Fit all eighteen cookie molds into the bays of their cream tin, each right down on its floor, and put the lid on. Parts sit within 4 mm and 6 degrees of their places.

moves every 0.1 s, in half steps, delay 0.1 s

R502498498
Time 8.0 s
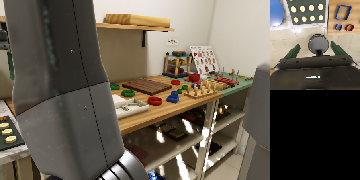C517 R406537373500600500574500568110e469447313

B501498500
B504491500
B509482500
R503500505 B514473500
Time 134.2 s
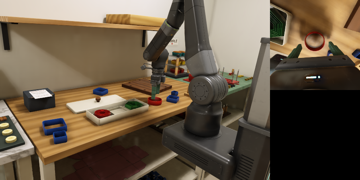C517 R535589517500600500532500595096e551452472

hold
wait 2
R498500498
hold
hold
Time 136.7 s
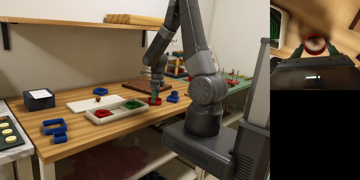C517 R534595517500600500532500595082e547455477

R484450480500498500500
R465462464500494500500
R443468447500492500500
R430472434500492500500
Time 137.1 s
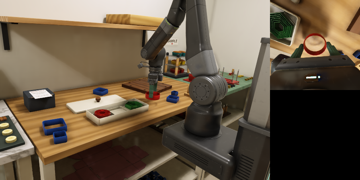C517 R529586512500600501530499596082e552450467

R423476427500492500500
R420482424498490502500
R417486426498490502500
R417488426498490502500
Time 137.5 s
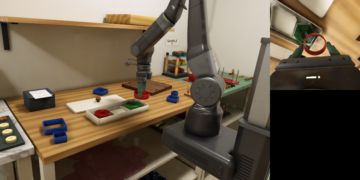C517 R512581497500600501523499597082e550448457

R418488424500490502500
R420488424500490500500
R418490424498490500500
R417492426498490502500
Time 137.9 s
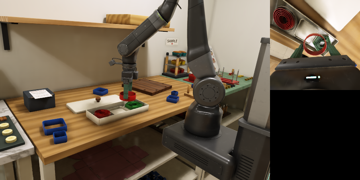C517 R494578481501600501516499599082e546449450

R421496429500492502500
R426500432500492502500
R433504439498492502500
R445510450498494500500
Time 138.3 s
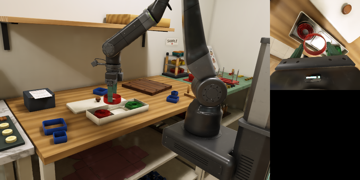C517 R476578465500600501510499600082e538451444

R461512463500496500500
R474514476500496502500
R490518490
R498522498
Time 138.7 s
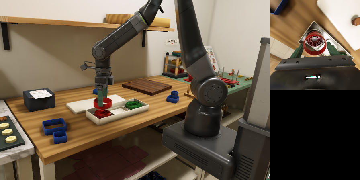C517 R468581458500600500506500600082e530454441

R502520500
R502514500
R504506501
hold
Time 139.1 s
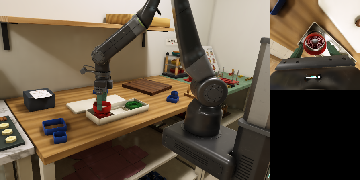C517 R468585458500600500506500600082e527456441

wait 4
R504498503
hold
hold
hold
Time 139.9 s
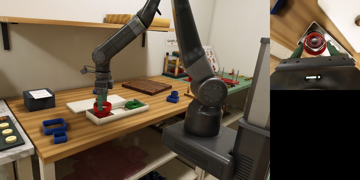C517 R468585458500600500506500600082e527456441

R502504500
R502510502
R502518502
R502524500
